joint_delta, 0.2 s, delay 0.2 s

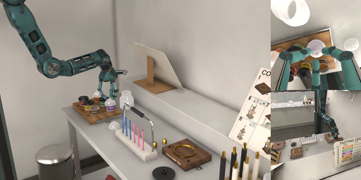R joints -28 13 83 27 -65 136, 443 242 111, 1 1 -100, -39 -92 -1, 30, tips 0 -22 153, 22 13 153, -19 11 153. Torso joints 839. Base. Camera 368 -1299 736, 13 92 -36, 99 -15 -3

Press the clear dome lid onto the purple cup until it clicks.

R500500500500500500485t500508500i494496500m508495500 B500500500
